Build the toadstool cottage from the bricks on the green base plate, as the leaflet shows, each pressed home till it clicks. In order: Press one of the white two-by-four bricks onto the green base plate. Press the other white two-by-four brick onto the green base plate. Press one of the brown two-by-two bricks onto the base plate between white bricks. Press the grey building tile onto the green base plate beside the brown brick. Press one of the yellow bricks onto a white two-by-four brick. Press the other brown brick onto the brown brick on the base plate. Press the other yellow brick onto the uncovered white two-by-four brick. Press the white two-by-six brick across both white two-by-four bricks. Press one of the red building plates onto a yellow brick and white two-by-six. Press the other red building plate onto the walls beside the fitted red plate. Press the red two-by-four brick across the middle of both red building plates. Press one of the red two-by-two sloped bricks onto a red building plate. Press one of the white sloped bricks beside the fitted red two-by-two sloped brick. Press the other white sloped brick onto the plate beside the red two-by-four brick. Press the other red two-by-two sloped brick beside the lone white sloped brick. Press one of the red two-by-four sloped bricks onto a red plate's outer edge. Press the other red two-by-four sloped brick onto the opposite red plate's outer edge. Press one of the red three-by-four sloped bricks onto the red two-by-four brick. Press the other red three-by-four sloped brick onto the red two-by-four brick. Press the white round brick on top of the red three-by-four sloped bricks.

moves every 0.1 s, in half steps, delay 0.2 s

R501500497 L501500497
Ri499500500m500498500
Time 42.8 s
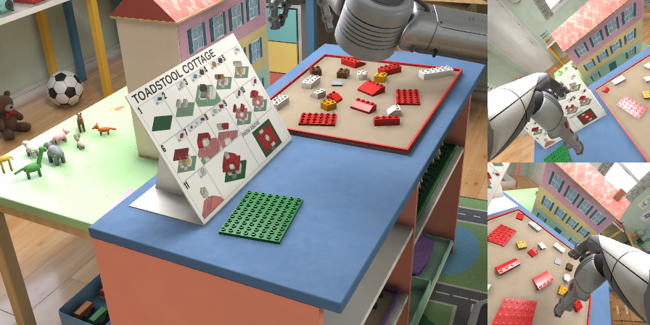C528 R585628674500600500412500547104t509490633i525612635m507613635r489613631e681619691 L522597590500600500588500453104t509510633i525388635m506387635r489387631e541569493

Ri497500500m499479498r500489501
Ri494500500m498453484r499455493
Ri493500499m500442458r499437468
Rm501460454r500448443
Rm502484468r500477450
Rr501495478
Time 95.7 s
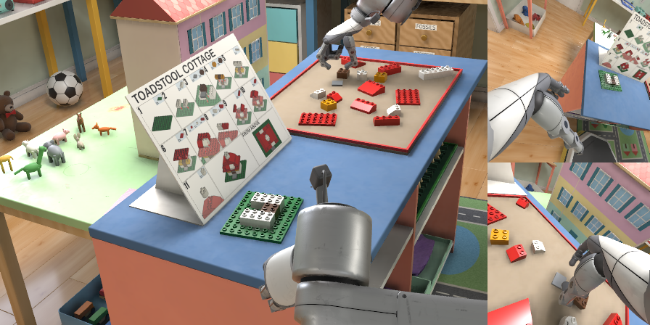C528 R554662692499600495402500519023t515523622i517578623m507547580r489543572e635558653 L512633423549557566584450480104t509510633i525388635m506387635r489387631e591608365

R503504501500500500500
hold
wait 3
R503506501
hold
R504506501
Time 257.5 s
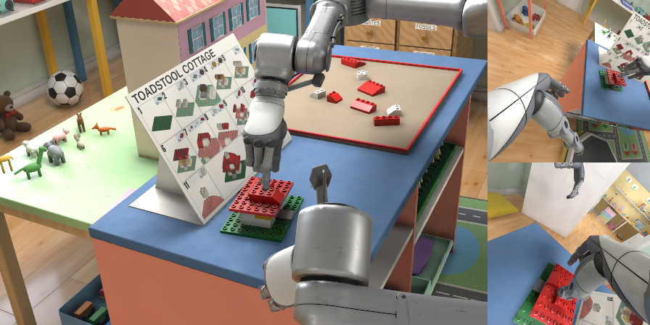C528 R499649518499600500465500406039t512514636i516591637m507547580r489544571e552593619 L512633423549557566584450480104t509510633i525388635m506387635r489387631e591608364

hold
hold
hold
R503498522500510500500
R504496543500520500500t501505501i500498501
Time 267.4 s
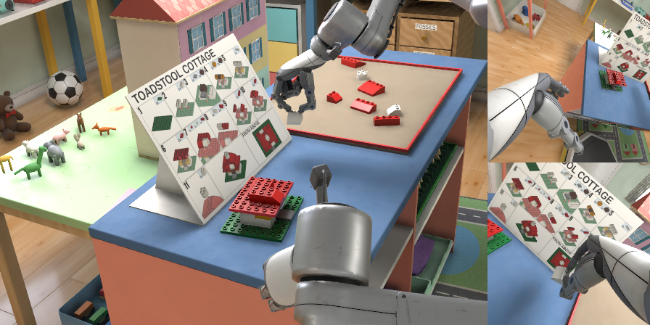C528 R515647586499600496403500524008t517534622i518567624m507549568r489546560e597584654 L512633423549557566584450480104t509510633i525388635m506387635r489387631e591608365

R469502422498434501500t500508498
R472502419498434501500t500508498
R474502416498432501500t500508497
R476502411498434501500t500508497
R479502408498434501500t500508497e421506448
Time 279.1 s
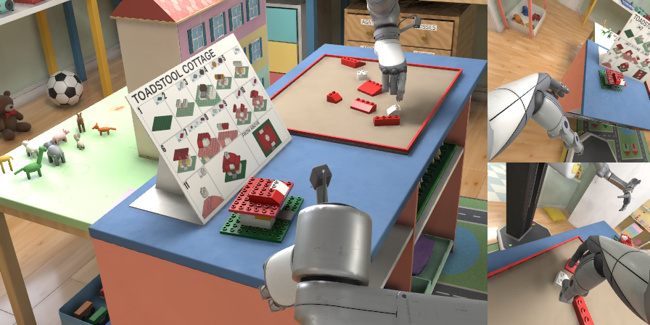C528 R585662633505600500493500400017t516528622i518573624m507547580r489544571e644555651 L512633423549557566584450480104t509510633i525388635m506387635r489387631e591608365

R501534504
R501524502
R503514501
R503510501t500502500i500498500
Rt501505500i501495500
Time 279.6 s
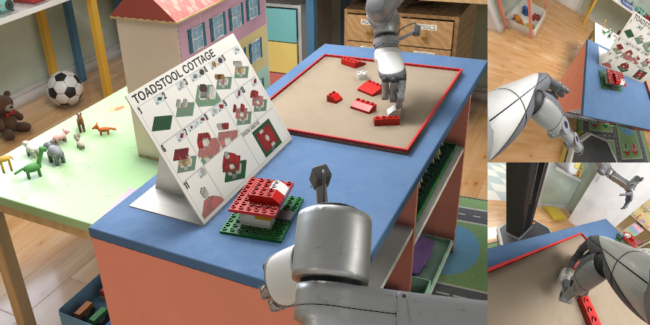C528 R585668634505600500493500400017t516528622i518573624m507547580r489544571e641557652 L512633423549557566584450480104t509510633i525388635m506387635r489387631e591608365

R501506502
R501506502t501505500i501495500
Rt501504500i500495500
R503504503t501504500i500495500
Rt500502499i500498499
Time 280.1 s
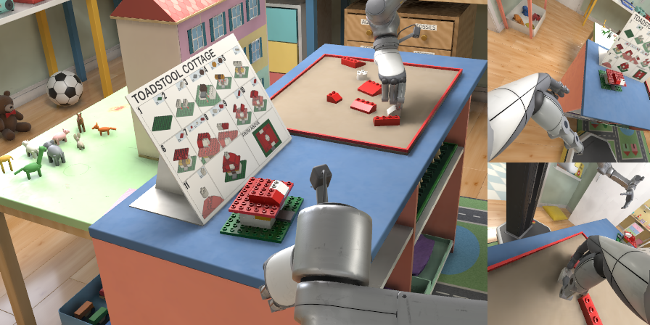C528 R585669634505600500493500400008t517533622i519568624m507547580r489544571e640557653 L512633423549557566584450480104t509510633i525388635m506387635r489387631e591608365

Rt500505498i500496497m500500498r500500498
Rm500500496r500500497
Rt501506498i501495498r500500497
Rt500507498i501494498m500500497r500500497
R503504501t500507498i501493498m500500497r500500497
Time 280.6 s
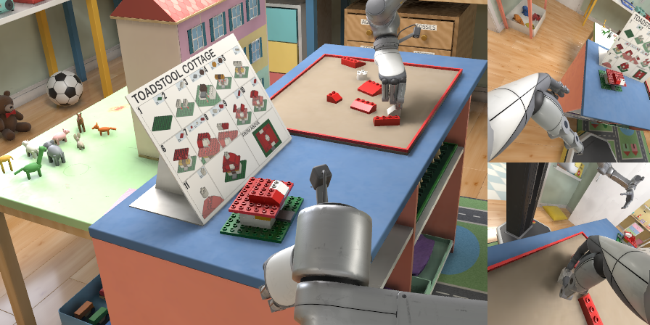C528 R585669634505600500493500400008t517533622i518567623m507547577r489544569e640557653 L512633423549557566584450480104t509510633i525388635m506387635r489387631e591608365

R503506501t500508498i501492498m500500497r500500497
Rt500508498i501493498m500500497r500500497
Rt500508498m500500497r500501497
Rt500508497m500500497r500501497
Rt500508497m500500497r500501497
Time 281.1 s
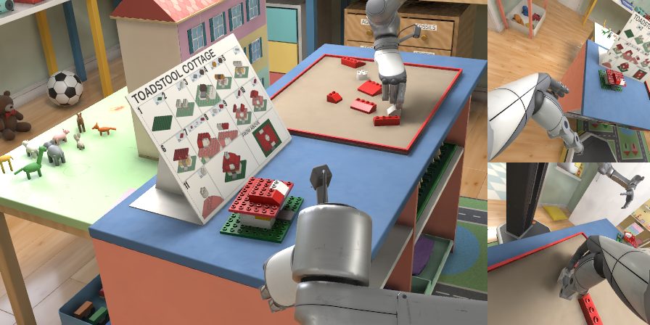C528 R585669634505600500493500400008t517533622i518567623m507547573r489544564e640557653 L512633423549557566584450480104t509510633i525388635m506387635r489387631e591608365

R501502502t500509497m500501497r500501498
R501492502t500509498
R503480501t500508498r500502499
R503468501t500506498
R496454495t500504499i501495498
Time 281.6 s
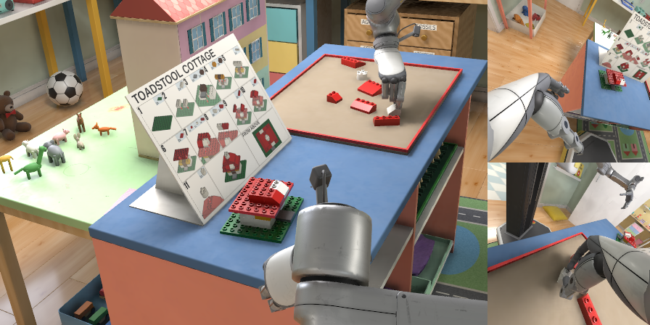C528 R585668634505600500493500400008t517534622i518567624m507548568r489546561e641557653 L512633423549557566584450480104t509510633i525388635m506387635r489387631e591608365

R487438486t500503499i501496498m500500502r500499502
R464432463500502500500t500503499m500499503r500498503
R440438434497506499500t500504499
R419454411497506499500t500505498i501495498m500500501
R410474402498506501500t500506498i501494498m500501499r500501499
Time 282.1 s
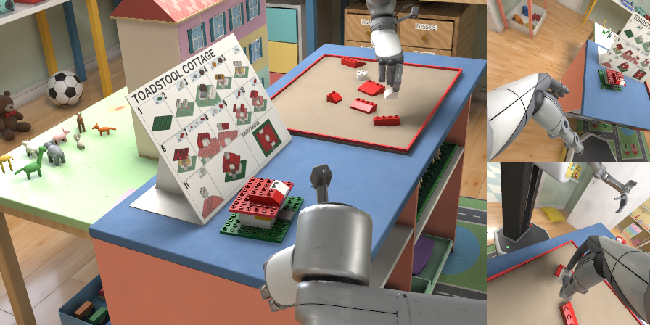C528 R580653628505600501492501400008t517533622i518567624m507548571r489545563e646553650 L512633423549557566584450480104t509510633i525388635m506387635r489387631e591608365

R409490398499508503500t500507498m500501498r500501498
R408498396499510503500t500508498i501493497
R408502396499510503500t500508498i501492497m500500498
R408502396499508503500t500508497r500501499
R406502397499508503500t500508497
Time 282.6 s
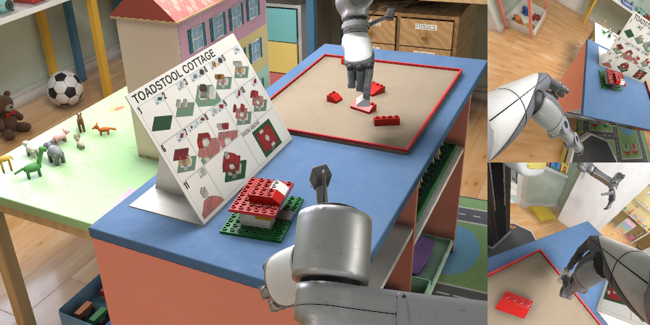C528 R557647602506600500485501401008t517534622i518567624m507549569r489546561e632560654 L512633423549557566584450480104t509510633i525388635m506387635r489387631e591608365

R406502397497510503500t500508497e374556490
R406502397497510503500t500507498e373554480
R407502394499510503500t500507498e371552468
R407504394499510503500t500507498
R407504394499508503500t500508497
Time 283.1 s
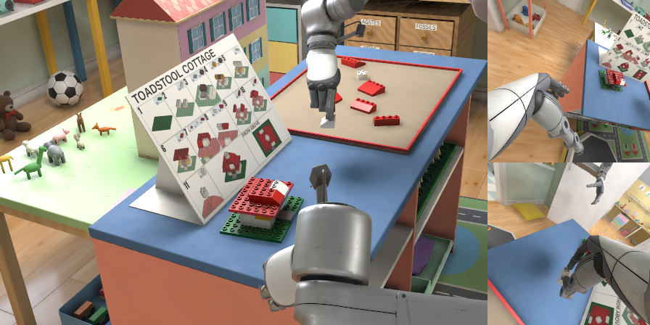C528 R533647575506600499478501402008t517534622i518567624m507548568r489547560e603574654 L512633423549557566584450480104t509510633i525388635m506387635r489387631e591608365

R408502396499508503500t500508497
R408502396499510503500t500508497
R406502397499510504500t500507498i502492496e388526413
R406504397499508504500t499507498
R414504402499506503500t499507498
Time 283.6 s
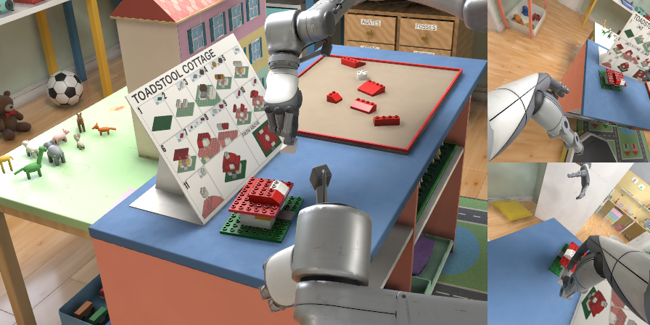C528 R508647547507600499470501405008t517534622i518567624m507548568r489547560e573585640 L512633423549557566584450480104t509510633i525388635m506387635r489387631e591608364

R425508416499506503500t500508497
R440510434t500508497
R456510450499504504500t500508497
R472512467t500508498
R487516486t500508498
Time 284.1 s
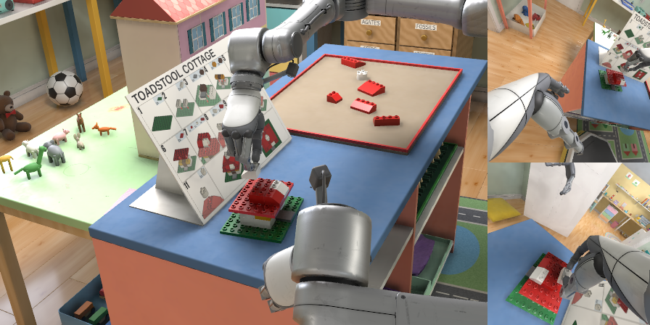C528 R489648525506600498466500406008t517534622i519567624m507548568r489547560e552590619 L512633423549557566584450480104t509510633i525388635m506387635r489387631e591608364

R497516497t499507498i500493497
R501512502500500500500t499504498i500496498r500499500
Rt499504499m500500502r500499502
Rt499504499m500499503r500499503
Rt499504499i501497499m500499503r500499503
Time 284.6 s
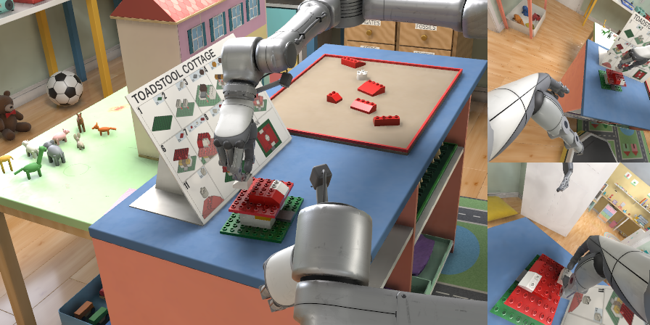C528 R486651522505600498465500406008t517533622i518567624m507548568r489546561e549593614 L512633423549557566584450480104t509510633i525388635m506387635r489387631e591608364

Rt499504499m500500502
Rt499504498m500500502
Rt499504499
Rt499504499
Rt499504499r500500501
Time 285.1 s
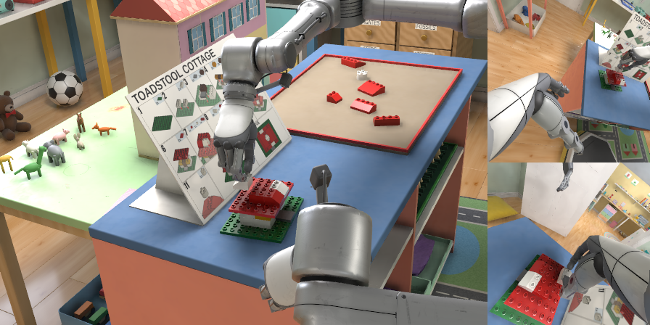C528 R486651522505600498465500406008t517534622i519567624m507548572r489545564e549593614 L512633423549557566584450480104t509510633i525388635m506387635r489387631e591608364

R503498503t499504498
Rt499504498
Rt499504499
Rt499503499
R501502502t499503499
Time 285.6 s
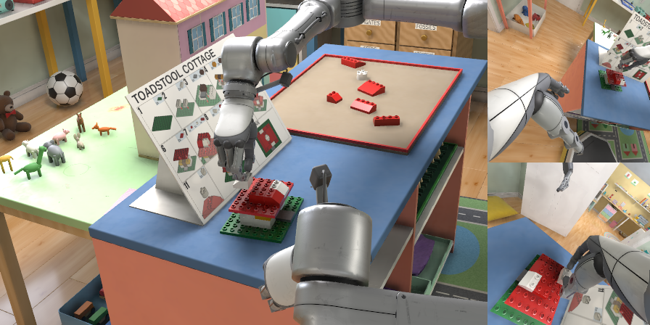C528 R486651522505600498465500406008t517534622i519567624m507548573r489545565e549592614 L512633423549557566584450480104t509510633i525388635m506387635r489387631e591608364

R499506503497506503500t499503499e493502492
R499510504495510504500t499503499
R502516506t499503499
R503518503t499504499
R502518499t499504499
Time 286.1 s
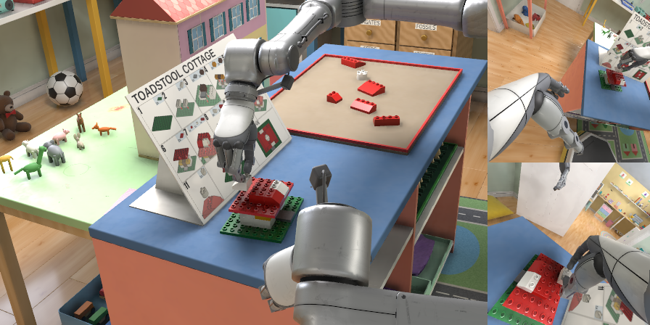C528 R485652522504600496461498408008t517534622i519567624m507548573r489545565e550592615 L512633423549557566584450480104t509510633i525388635m506387635r489387631e591608364

R502516499t499503499
R504512501t499503499
R507508502t499503499
Rt499503499
R503504503t499503499
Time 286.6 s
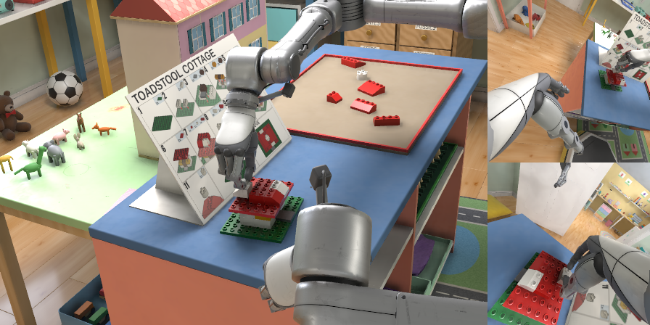C528 R485656522504600496461498408008t517534622i519567624m507548573r489545565e550595615 L512633423549557566584450480104t509510633i525388635m506387635r489387631e591608364

Rt499503499
R503502501t499503499
Rt499503499
Rt499503499
Rt499503499
R501502502497504499500t499503499
R501504502495506497500t499503499
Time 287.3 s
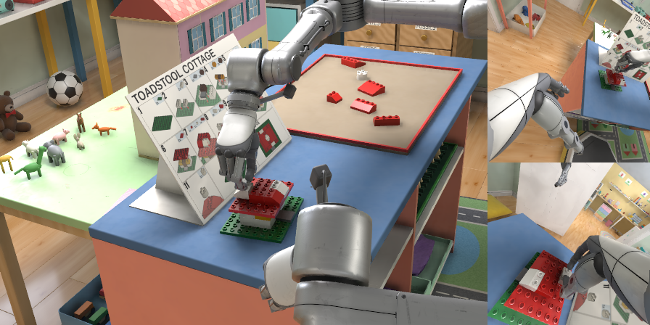C528 R486656522504600496461498408008t517534622i519567624m507548573r489545565e550595615 L512633423549557566584450480104t509510633i525388635m506387635r489387631e591608364

R503506501t499503499
R503506501t499503499
R503506501t499503499
R503508501t499503499
R503510503t499503499
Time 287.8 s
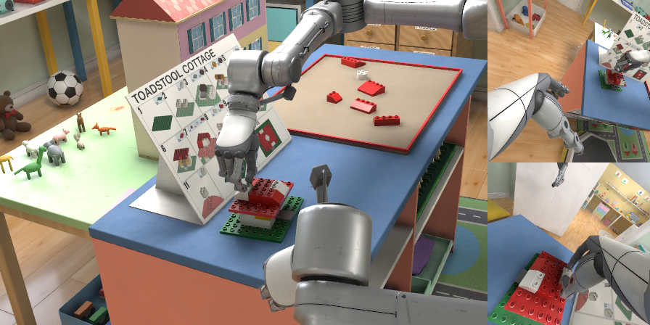C528 R486657522505600494458496409008t517534622i519567624m507548573r489545565e550596616 L512633423549557566584450480104t509510633i525388635m506387635r489387631e591608364

R503514503t499504499
R503518501t499505499i500496498m500500499r500500499
R503524501t499506499i500495498r500500498
R503528503t499505499m500500498
R503528503t499506499m500500499
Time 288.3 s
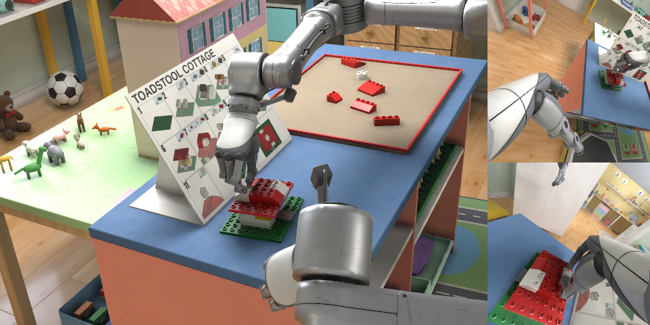C528 R486658522504600494458496409008t517533622i518567623m507548572r489545564e550597616 L512633423549557566584450480104t509510633i525388635m506387635r489387631e591608364

hold
Rm500500501r500500501
hold
hold
R503516503t500503500i500498500
R503508503t500501500i500499500m500500499r500500499
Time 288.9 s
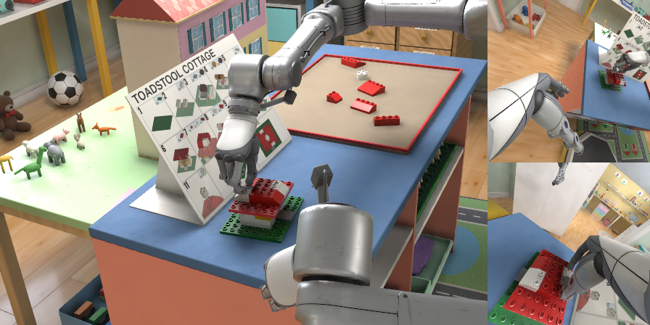C528 R485659522504600493458496409009t517532621i519567622m507548572r489545564e550598615 L512633423549557566584450480104t509510633i525388635m506387635r489387631e591608365

R503504501t500499500i500501500
R503500503t500499500
Rt500498500i500502500e492492488
R503500503i500502500
Ri500502500
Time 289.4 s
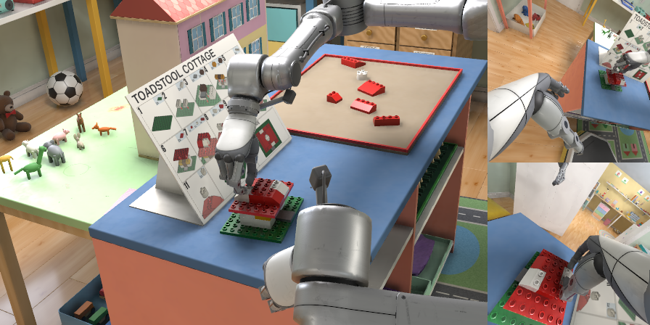C528 R486659522505600494458496409010t517531621i518567622m507548571r489545563e550597615 L512633423549557566584450480104t509510633i525388635m506387635r489387631e591608364

Ri499502500m500500501r500500501
R503498501t500499501i499504501m500499505r500499504
R503476501m500500506r500499506
R504454507m500500506r500499506
R517450530500502500500t500499501i500501501m500500504
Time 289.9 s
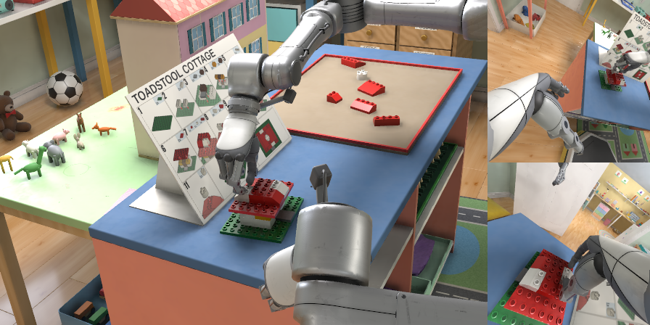C528 R486658522505600494458496409014t516529621i518572622m507547574r489544566e550596616 L512633423549557566584450480104t509510633i525388635m506387635r489387631e591608364

R533462561500508500500r500499502
R545476590500528500500m500500502
R553488607500550500500r500500501
R555496606500560500500
R553500600499562498500
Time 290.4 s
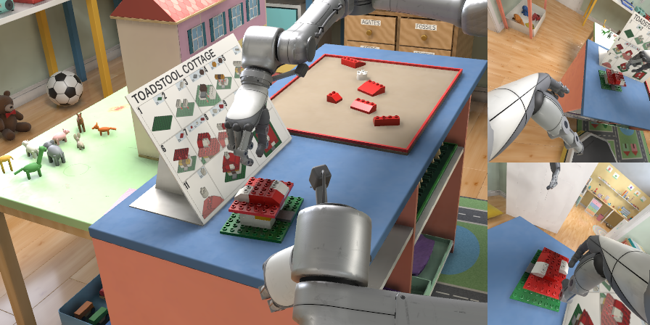C528 R492648536503600494446496416016t516528622i518573624m507547580r489543571e558589626 L512633423549557566584450480104t509510633i525388635m506387635r489387631e591608364

R548502593499562498500
R545504590499564498500
R542504587501564497500
R541504585501562497500
R539502584502562499500
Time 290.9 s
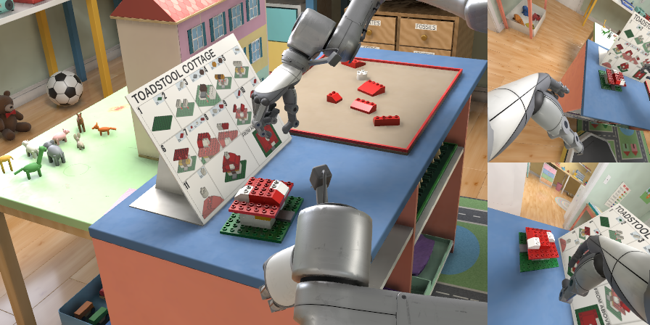C528 R505647560500600492410496458016t516528622i518573624m507547580r489544571e581587646 L512633423549557566584450480104t509510633i525388635m506387635r489387631e591608364

R538504582500562500500
R538504582500564500500
R538504580501564497500e522484509
R536504581501564497500
R535504579501562497500
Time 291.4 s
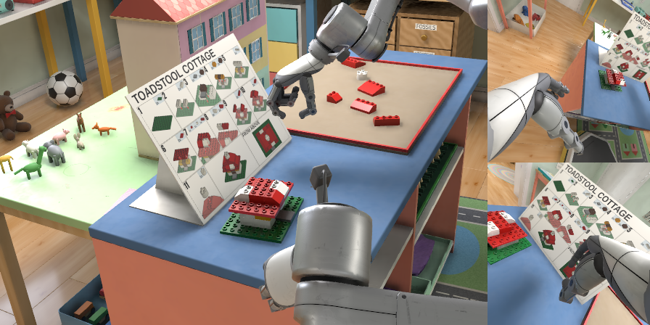C528 R514647582496600493401497513016t516528622i518573624m507547580r489544571e596584653 L512633423549557566584450480104t509510633i525388635m506387635r489387631e591608364

R536506581501564497500
R534504581501564497500
R535504579501564497500
R535504579501564497500
R533504580499562498500
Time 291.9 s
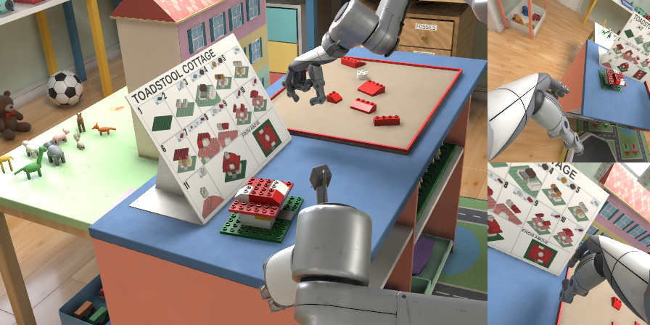C528 R523647602494600496423498564016t516528622i518573624m507547580r489544571e604579655 L512633423549557566584450480104t509510633i525388635m506387635r489387631e591608365

R534504581499564496500
R534504583499564496500
R534504583501564496500
R534504588501564497500
R534504588499564498500
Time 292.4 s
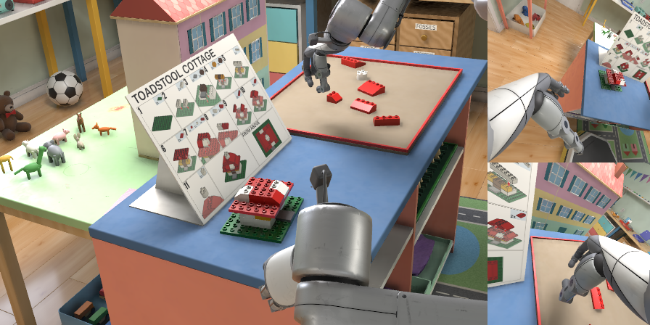C528 R532647622493600499469499595016t516528622i518573624m507547580r489544571e609576656 L512633423549557566584450480104t509510633i525388635m506387635r489387631e591608364

R537506591499564498500
R538510593499564496500
R537518597499564496500
R536526595499562498500
R533538584499554498500
